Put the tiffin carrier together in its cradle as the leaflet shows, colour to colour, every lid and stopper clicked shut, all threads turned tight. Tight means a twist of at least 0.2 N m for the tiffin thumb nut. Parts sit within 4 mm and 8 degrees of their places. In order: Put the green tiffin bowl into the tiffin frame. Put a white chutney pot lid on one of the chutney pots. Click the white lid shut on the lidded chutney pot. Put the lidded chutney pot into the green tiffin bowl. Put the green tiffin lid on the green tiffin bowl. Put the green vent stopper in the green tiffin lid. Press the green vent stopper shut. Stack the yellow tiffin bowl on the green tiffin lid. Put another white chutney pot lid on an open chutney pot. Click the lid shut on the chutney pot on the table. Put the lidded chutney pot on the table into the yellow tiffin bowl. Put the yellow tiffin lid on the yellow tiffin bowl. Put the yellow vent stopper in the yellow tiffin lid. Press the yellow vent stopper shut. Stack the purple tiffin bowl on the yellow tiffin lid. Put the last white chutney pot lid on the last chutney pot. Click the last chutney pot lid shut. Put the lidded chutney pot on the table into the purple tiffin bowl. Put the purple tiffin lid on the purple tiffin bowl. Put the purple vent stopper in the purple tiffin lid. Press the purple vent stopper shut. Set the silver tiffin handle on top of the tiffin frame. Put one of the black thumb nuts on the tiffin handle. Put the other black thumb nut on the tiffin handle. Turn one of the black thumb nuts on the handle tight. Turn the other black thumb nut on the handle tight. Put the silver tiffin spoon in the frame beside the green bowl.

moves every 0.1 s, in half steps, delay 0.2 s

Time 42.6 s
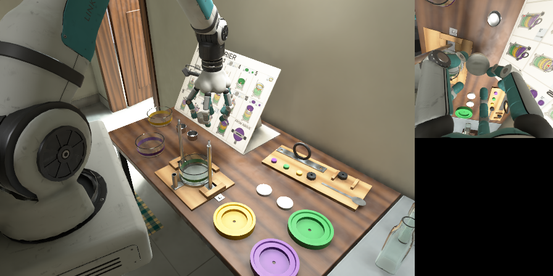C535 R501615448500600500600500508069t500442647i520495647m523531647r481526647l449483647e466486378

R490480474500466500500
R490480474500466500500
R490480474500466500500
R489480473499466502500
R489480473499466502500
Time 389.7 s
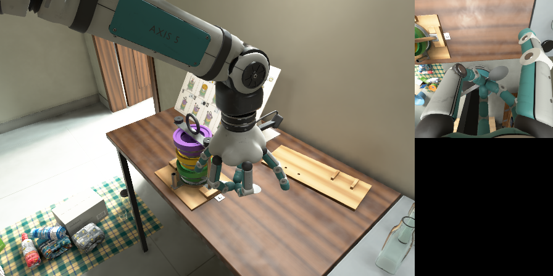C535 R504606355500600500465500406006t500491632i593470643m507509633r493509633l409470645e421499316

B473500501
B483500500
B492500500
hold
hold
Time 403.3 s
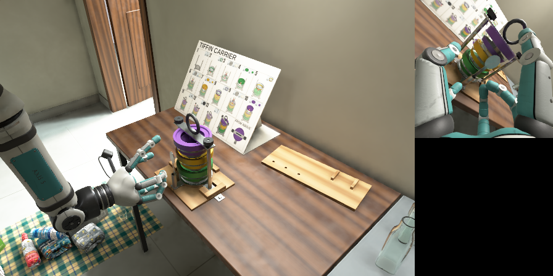C535 R460632398580514558558508419051t500424647i593470643m507510633r492510633l445483647e398523346

R449426461480498515500
R455424466481498513500
R467436473484500510500
R477454481489500507500
R488476490
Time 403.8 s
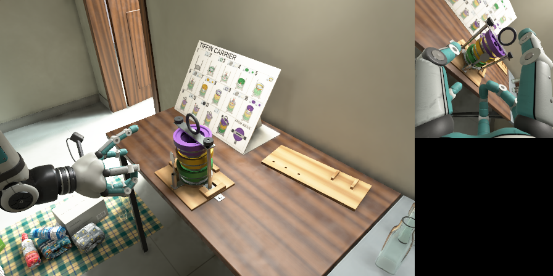C535 R448616390576534556559501419051t500424647i593470643m507510633r492510633l445483647e385494334

hold
hold
hold
hold
hold
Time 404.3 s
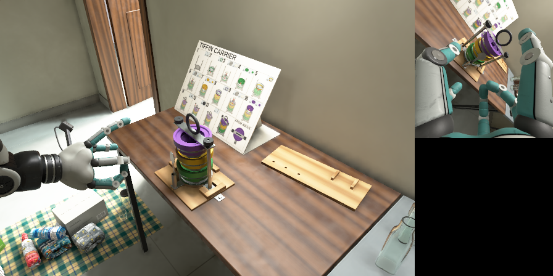C535 R446612388575537554559500419051t500424647i593470643m507510633r492510633l445483647e383490332

R501496498
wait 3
Rt500499500m502502502r499502502l499499500
Rt500496501i498501501m509512509r491512509l491497502
Rt500493501i495502502m528539518r477532518l484495502
Rt500489500i493502503m538552514r462553513l474492500
Rt500492500m536550504r467546507l481493499
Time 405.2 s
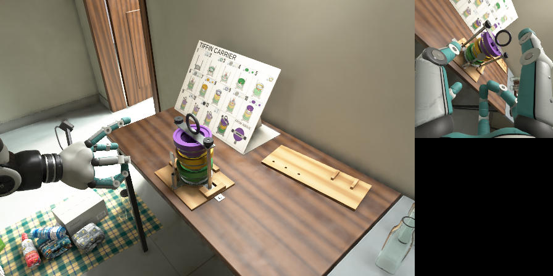C535 R446612388575537554559500419062t500422647i592470643m511515639r488515639l441481648e383490332

Rt500495500m523532496r477532498l486495498
Rt500497500m512516495r487518495l492497498
Rt500497499
Rt500497499
hold
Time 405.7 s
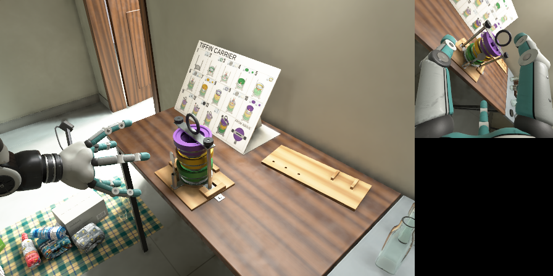C535 R446612388575537554559500419158t500411647i586472646m552571648r450569648l416473647e383490332

Rt500500499
Rt500501500
hold
hold
hold
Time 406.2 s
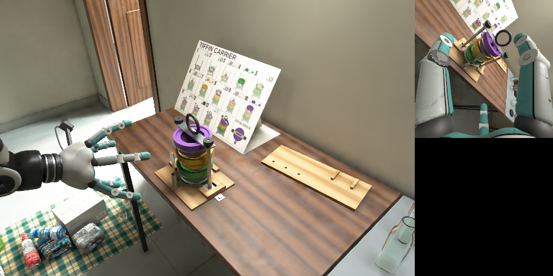C535 R446612388575537554559500419158t500409646i586472646m553572647r447572647l415472647e383490332

hold
hold
hold
hold
hold
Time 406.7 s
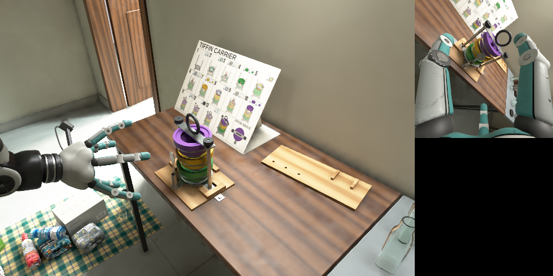C535 R446612388575537554559500419158t500410646i586472646m553572647r447572647l415472647e383490332

done
